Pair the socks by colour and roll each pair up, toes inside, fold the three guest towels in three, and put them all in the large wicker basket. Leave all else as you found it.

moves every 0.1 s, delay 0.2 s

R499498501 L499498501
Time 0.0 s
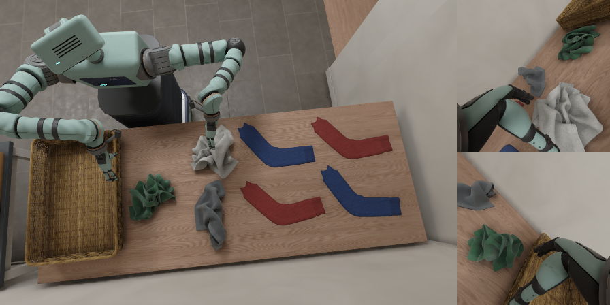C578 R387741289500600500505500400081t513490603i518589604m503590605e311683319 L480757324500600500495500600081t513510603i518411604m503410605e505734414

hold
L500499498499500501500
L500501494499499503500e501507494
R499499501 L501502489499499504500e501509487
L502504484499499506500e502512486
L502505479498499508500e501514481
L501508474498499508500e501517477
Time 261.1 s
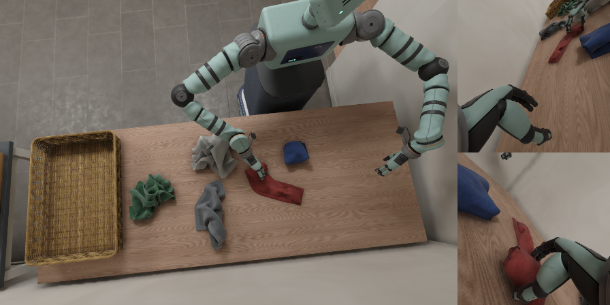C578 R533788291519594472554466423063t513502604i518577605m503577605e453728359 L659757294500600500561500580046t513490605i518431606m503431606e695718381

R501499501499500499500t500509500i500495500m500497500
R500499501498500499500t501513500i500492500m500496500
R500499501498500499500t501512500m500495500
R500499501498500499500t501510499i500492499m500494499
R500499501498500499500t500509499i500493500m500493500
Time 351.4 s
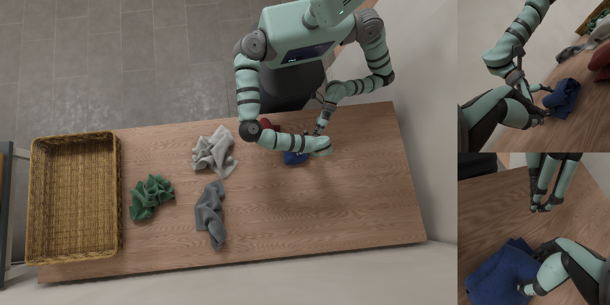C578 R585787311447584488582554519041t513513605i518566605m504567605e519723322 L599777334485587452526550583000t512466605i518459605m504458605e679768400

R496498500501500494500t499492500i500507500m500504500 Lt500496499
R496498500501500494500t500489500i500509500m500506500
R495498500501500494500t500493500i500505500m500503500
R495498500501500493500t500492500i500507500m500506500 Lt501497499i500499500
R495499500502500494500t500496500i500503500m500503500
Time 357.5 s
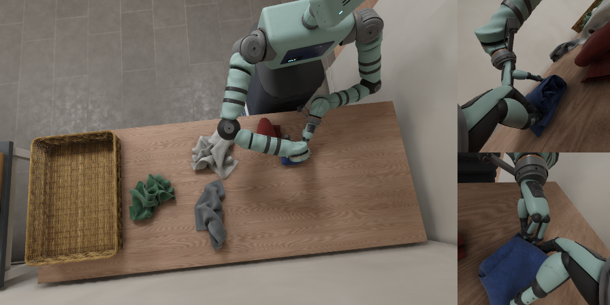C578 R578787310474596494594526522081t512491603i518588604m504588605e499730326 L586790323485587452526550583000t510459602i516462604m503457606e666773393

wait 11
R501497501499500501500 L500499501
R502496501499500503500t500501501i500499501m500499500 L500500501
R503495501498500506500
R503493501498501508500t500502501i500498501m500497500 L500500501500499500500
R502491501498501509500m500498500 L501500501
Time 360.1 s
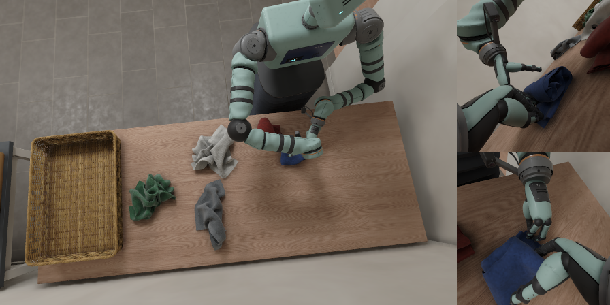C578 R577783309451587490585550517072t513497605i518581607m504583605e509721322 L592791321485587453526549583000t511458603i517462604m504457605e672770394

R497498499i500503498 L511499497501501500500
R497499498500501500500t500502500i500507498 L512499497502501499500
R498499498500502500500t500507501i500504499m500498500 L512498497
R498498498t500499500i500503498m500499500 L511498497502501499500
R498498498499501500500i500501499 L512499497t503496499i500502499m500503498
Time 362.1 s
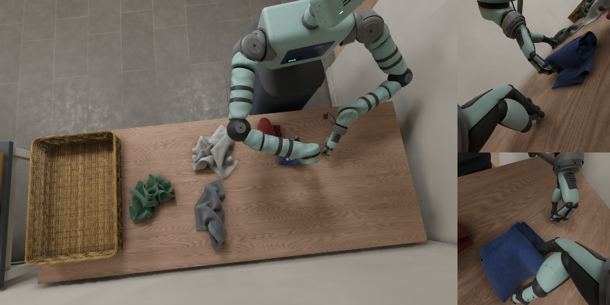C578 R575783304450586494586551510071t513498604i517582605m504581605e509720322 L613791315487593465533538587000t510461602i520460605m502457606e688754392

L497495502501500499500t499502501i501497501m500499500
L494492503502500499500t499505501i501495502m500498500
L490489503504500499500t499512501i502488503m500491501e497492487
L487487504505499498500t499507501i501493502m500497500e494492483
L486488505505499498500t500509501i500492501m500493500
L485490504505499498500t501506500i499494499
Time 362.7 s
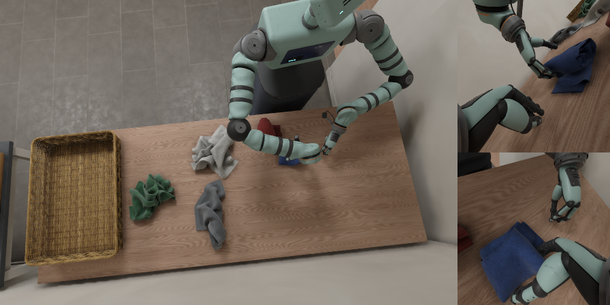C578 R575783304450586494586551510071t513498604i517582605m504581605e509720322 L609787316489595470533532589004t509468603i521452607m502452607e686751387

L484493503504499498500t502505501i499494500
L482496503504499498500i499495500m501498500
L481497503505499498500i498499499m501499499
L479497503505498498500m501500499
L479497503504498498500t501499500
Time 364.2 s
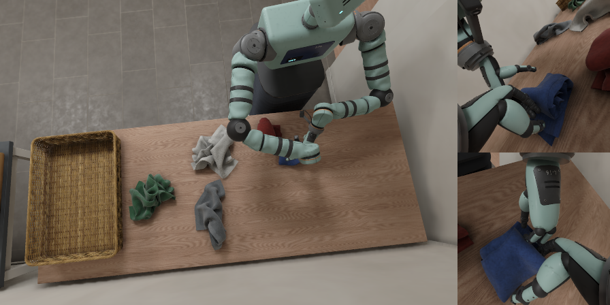C578 R575783304450586494586551510071t513498604i518582605m504581605e509720322 L585787319497599490530511595012t512473604i517449605m503448605e664754369

L499504501
L500502501
L500500501
Lt501499500i500501500m500501500
Lt501494499i500504499m500503499
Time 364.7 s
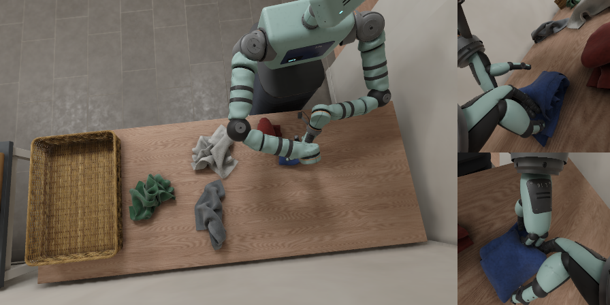C578 R575783304450586494586551510071t513498604i518582605m504581605e509720322 L584789319497599490530511595012t512473604i517449605m503448605e663755370

Lt502490497i500506498m500504498
L500499501i500506498
L500500501t500504501i500496501m500498501
L500501501
L500498501
hold
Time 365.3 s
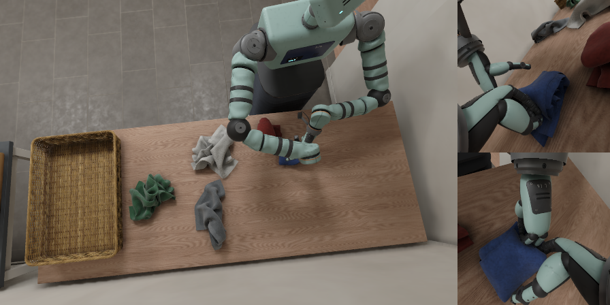C578 R575783304450586494586551510071t513498604i518582605m504581605e509720322 L584790319497599490530511595003t513467603i517452604m503450604e663756370

hold
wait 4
R498498502
R495498502
R492498502
R490498503
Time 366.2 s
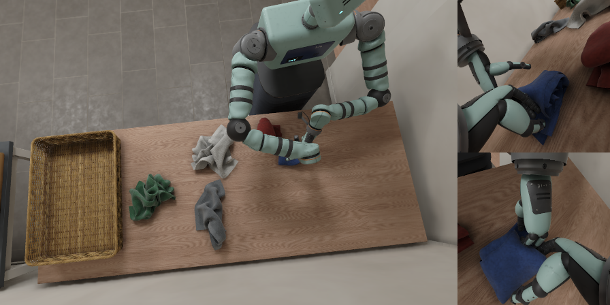C578 R574783304450586494586551510071t513498604i518582605m504581605e508720322 L584790319497599490530511595011t513473604i517449605m503449605e663756370

R489499503500500499500i500499500
R489499503i500499500 Lm500499500
R490498503
R490498502
R490499502
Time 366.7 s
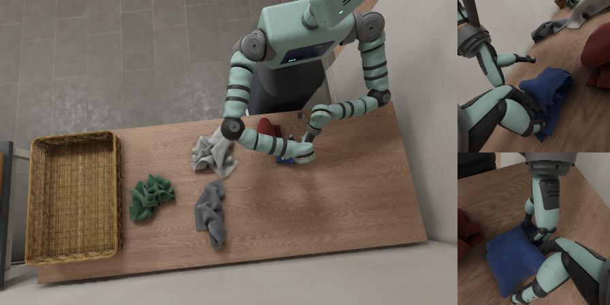C578 R569783305451587494586550510071t513498604i518581605m504581605e501720323 L584790319497599490530511595012t513473604i517448605m503449605e663756370

R489499502
R489498503
R489498502
R490499502500501500500
R490499502
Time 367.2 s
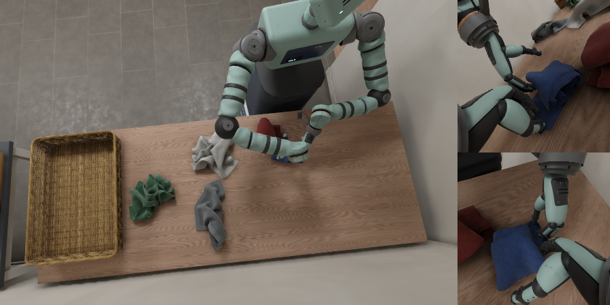C578 R563782305451587494586550510071t513498604i518581605m504581605e496719325 L584790319497599490530511595012t513473604i517448605m503448605e663756370

R490498502500501500500
R490498502
R490499501500501501500
R490499501500502501500
R491498502
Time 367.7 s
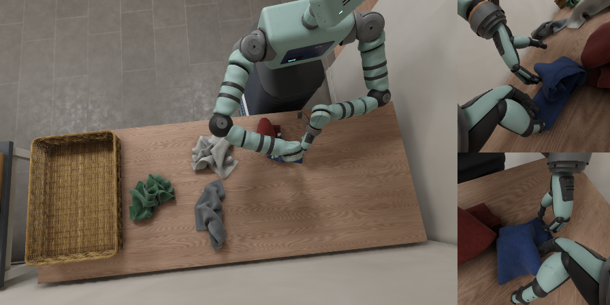C578 R557783306451587494586550509071t513497604i518581605m504581605e491719326 L584790319497599490530511595012t513473604i517448605m503448605e663756370

R494498502
hold
hold
hold
hold
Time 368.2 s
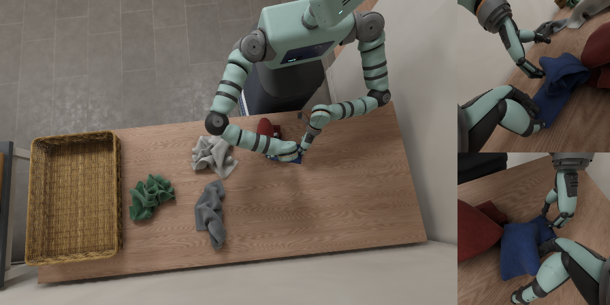C578 R554783306450586495586550507071t513497604i518581605m504581605e488718327 L584790319497599490530511595012t513473604i517448605m503448605e663756370

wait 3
L500498501t500502500i500499500m500499500
L500497500501499500500
L500495499501498500500t500504500i500497500m500497500
L499493498502497499500m500497500
L499493497502495499500t500503500i500497500m500497500
L497496496502494499500t500503500i500496500m500496500
L496498496503493499500t500503500
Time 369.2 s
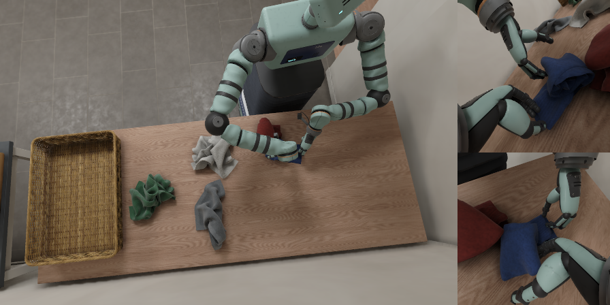C578 R554783306450586495586550507071t513497604i518581605m504581605e488718327 L584788318498600492526508596018t513476604i517446605m503445605e661755368

L495499495503492500500t500505500i500495500m500495500
L494499494502492500500t500503500i500498500m500497500
L494499496501493500500t500504500i500497500m500497500
L495500497500495500500m500498500
L497501498500496500500
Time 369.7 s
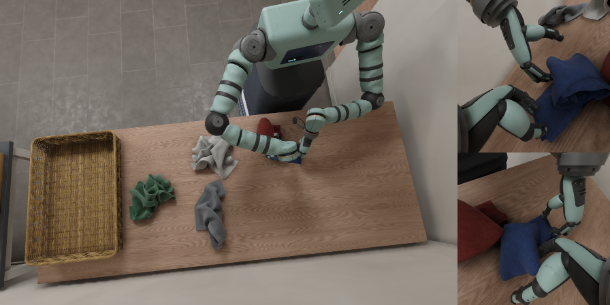C578 R554783306450586495586550507071t513498604i518581605m504581605e489718327 L581788315499600497512503599028t513481604i518441605m503440605e653756366

R501498501 L499502499
L500503500
L500502501
hold
hold
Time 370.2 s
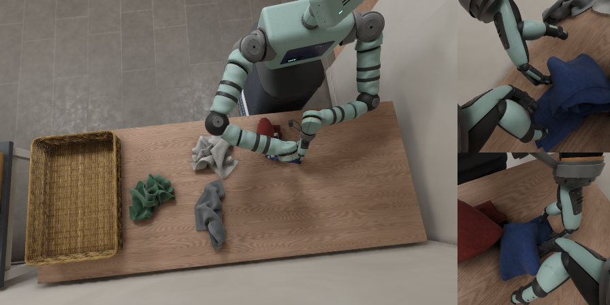C578 R554782306450586495586550507071t513497604i518581605m504581605e489718327 L580790313500600497508503600032t513483604i518439605m503438605e651757366

L500499501
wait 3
L501500502
L501502502
hold
L500500501
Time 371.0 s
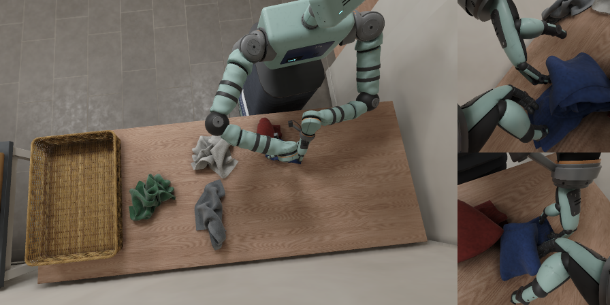C578 R554782306450586495586550507071t513497604i518581605m504581605e489718327 L580790313500600497508503600032t513483604i518439605m503438605e651757366

L500500501
L501500501
L501501501500499500500t500500501
hold
Li500499500
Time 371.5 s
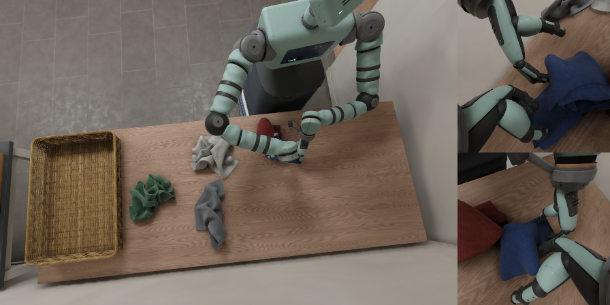C578 R554782306450586495586550507071t513497604i518581605m504581605e489718327 L580791313500600497508503600031t513483604i518439605m503439605e651757366

hold
Lt501501500
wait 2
L501501500
L503501498
L505501496500499500500i501499501
L508501494499498500500
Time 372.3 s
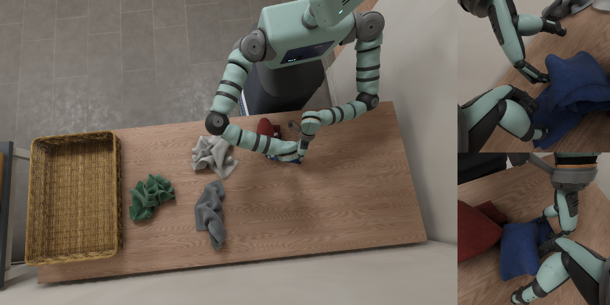C578 R554782306450586495586550507071t513497604i518581605m504581605e489718327 L580791313500600498507502600032t513484605i518439605m503439605e651757366

L509501492499498499500
L510501492500498499500i500501500
L510501493499498500500t498498500
L510501493499498500500
L510501493499498500500t497498500
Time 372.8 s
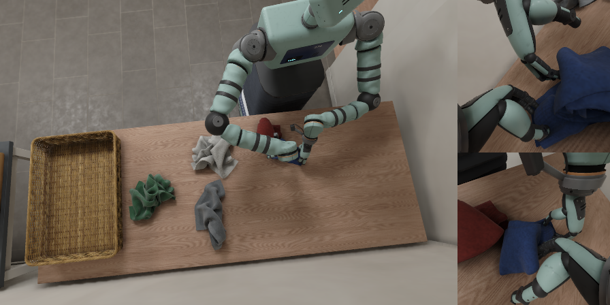C578 R554782306450586495586550507071t513498604i518581605m504581605e489718327 L584791309500600498503502600033t514484605i518438606m503439605e653756366

L510501494499498500500t497498500
L511501494t497498500
L511501494500499500500
L511501494500498500500t497498499
L511501494
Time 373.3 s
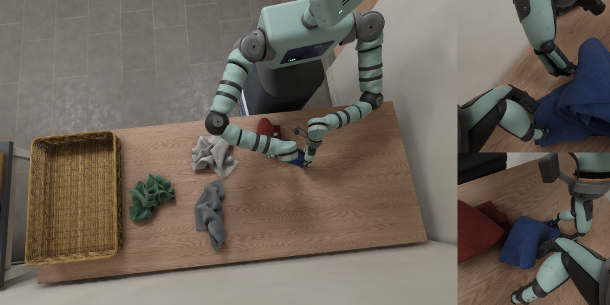C578 R554782306450586495586550507071t513497604i518581605m504581605e489718327 L589791305500600498501502600032t513483605i518438606m503439605e655755366

L511501495499499499500
L511500495499499499500
L512500495499498500500
L512501495
L511501496t499500501
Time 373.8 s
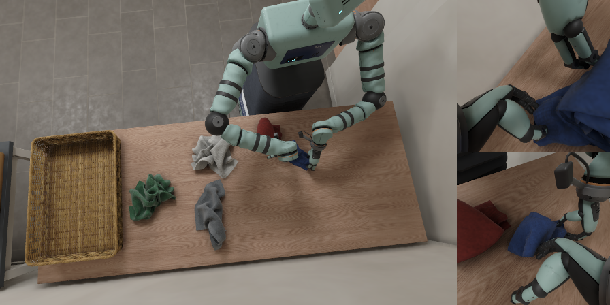C578 R554782306450586495586550507071t513498604i518581605m504581605e489718327 L595791302500600498498502600031t512482604i518439606m503439605e658754366

L511501496500499500500
L512501495t500500501
L513501495499499500500
L512501497499499500500
L509502498t499500500
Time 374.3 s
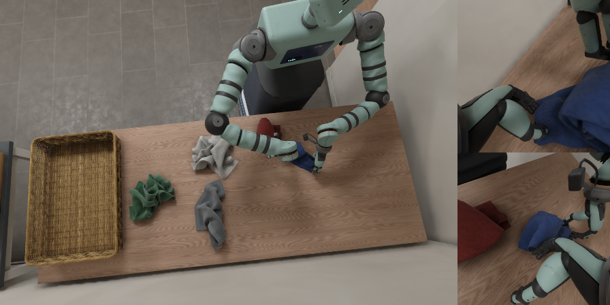C578 R554782306450586495586550507071t513497604i518581605m504581605e489718327 L600791299500600497496502600031t513483605i518439606m503439605e661753367

L506502499
L504502500
hold
hold
hold
hold
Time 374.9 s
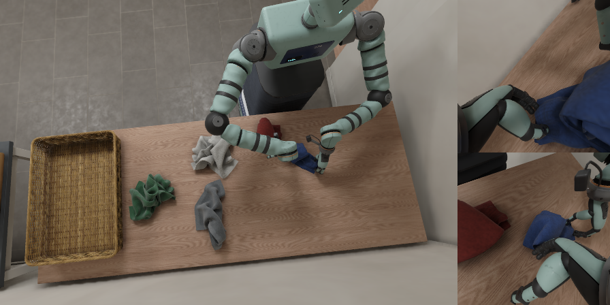C578 R554782306450586495586550507071t513498604i518581605m504581605e489718327 L602791299500600497495503600031t513483605i518439606m503439605e662753367

R500497500500501499500 L501501501496500499500t498501500
R500495499501501497500t500502500i500499500 L501500502493501499500i499499500m500499500
R500494497501501496500t500501500m500499500 L501500502490503500500t497501499
R499492496500501496500m499500500 L500499503487504500500t497502499
R498491496500501495500i500499500m500499500 L501499503487505500500
R498491495500501495500t500501500i500498500m500498500 L500499502489506500500i500499499m500499500
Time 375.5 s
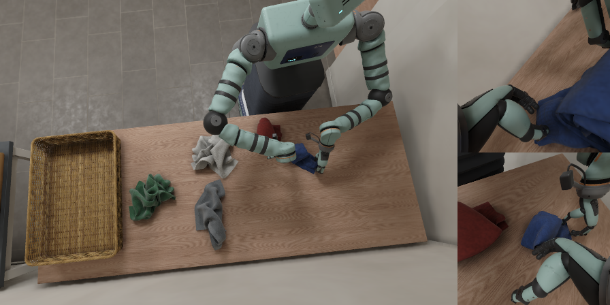C578 R554780305455589497589546506069t513499604i518580605m503581605e486718328 L602790299500599483499517599033t512484604i517438606m503438605e665755370

R498492495500501495500t500505500i500497500 L500499502492506500500
R497492495500502494500t500502500i500498500m500498500 L500499502495506500500t499502501i500499500m500499500
R496491495501502494500t500503500i500497500 L499500501497508500500
R496490495500501494500t500501500i500499500m500497500 L499500501499509500500t500503501i500499500m500499500
R495490494500501494500t500504500i500497500m500499500 L499501501500511500500t501503501e510488498
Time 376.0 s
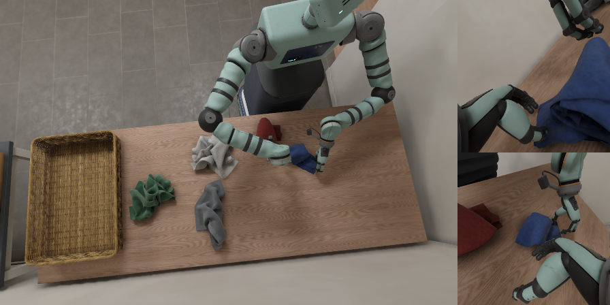C578 R552776302464593499593536504064t513502605i518577605m503579605e482717330 L601790299497596471511529595035t511484604i517437605m503437605e669755373

R493491493500502494500t500502500i500498500m500498500 L499501500500513500500t501504501i500499500m500499500
R492491493500502494500t500502500i500498500 L499501500500513500500
R491491493500502493500t500506500i500495500m500497500 L499501501501513500500t502505500m500499500
R490491493500502493500t500501500i500499500m500499500 L499501501501513500500
R490490494500502494500t500504500i500497500m500498500 L499501500501512500500
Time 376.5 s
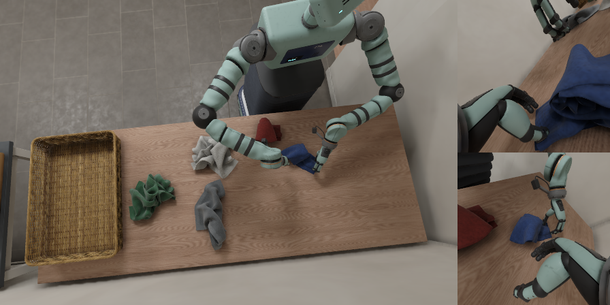C578 R549772297476597500597524501057t513505605i517574605m503576605e475717334 L600789299492596473532528590037t512485605i517436605m503436605e674748372

R489490494500502494500t500499500i500499500m500498500 L499501501502510500500
R489491493500502493500t500502500i500498500m500499500 L499501501502508500500
R489492493500503493500t500507500i500495500m500498500 L499502500503507498500
R488492494500503494500t500503500i500497500m500495500 L499502500506506497500
R487493494499503494500 L499503500509504495500
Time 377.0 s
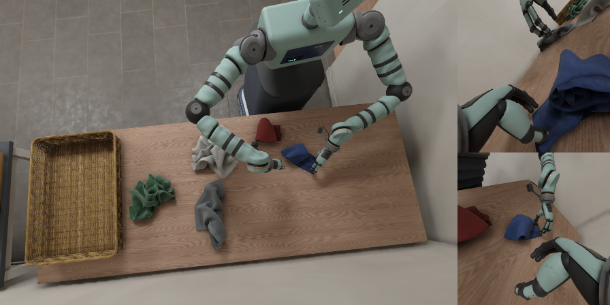C578 R543767293489599501599511497051t513509605i517570605m503574605e469716338 L599790299489597479549524584038t512486604i517435605m503435605e676740369

R487493494499504493500t500501500i500499500m500499500 L499503499510503494500e489478483
R489494496500503495500t500506500i500495500m500499500 L499503500509502495500
R493495498500502497500t499500500i500499500 L500502500506501496500t502503501
R497497500500501498500t500499500m500497500 L501501501503500498500
L501501502501500499500
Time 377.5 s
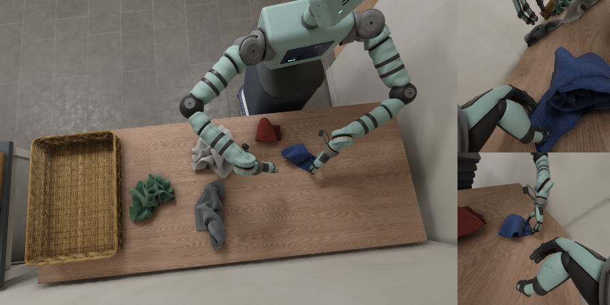C578 R537765290500600501600500491041t513514605i517565605m504570605e465716343 L599791299497600495554505584039t512487604i517436605m503435605e672731362

R501498501
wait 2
Lt501502500
hold
L501502501
hold
L501502502
Lt501501501
hold
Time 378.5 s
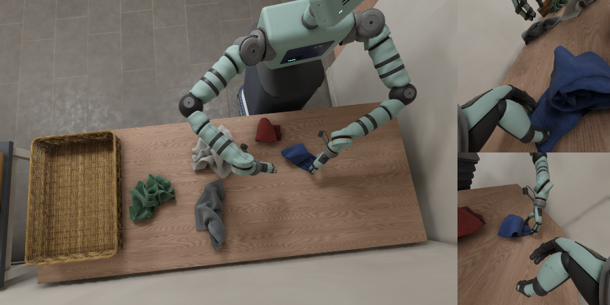C578 R537765290500600501600500491043t513511605i517567605m504568605e464716343 L599791299499600496555504584039t513486605i517436605m503435605e671730361

hold
Lt501501500
hold
Lt501499500i500502500m500502500
Lt501493499i500505500
L501501501t501485497i500509498m500505499
Lt502479495i500512497m500506498
L501501501i500510497m500507498
L501500501t501491498i500506499m500505499
L501500501t500500501i500501501
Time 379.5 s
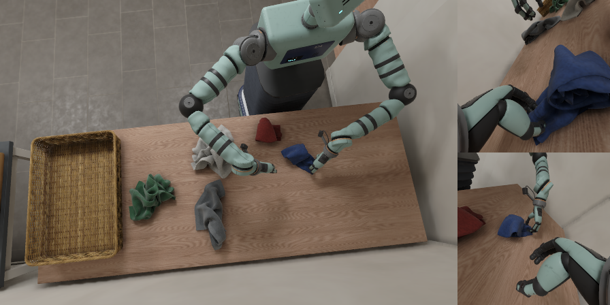C578 R537765290500600501600500491043t513511605i517567605m504568605e464716343 L599792299498600496555504584012t514469601i517447603m503441604e671730361

Lt499504502i500499501m500501501
L500501501t499505502i500498501
Lt499505502
Lt499506502
Li500499501
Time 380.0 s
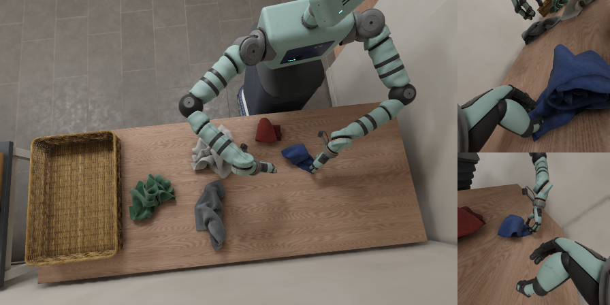C578 R537765290500600501600500491043t513511605i517567605m504568605e464716343 L599792299498600496554504584011t513469602i517446605m503444604e671731361

L501502502t499506502m500500501
Lt499507502i500498501m500499501
Lt499509502i500496500m500498500
L502502501t500511502i500495500m500497500
Lt500511502
Lt500512503i500497501
L501502502t500508502i500501500m500501500
Lt500501501i500502500
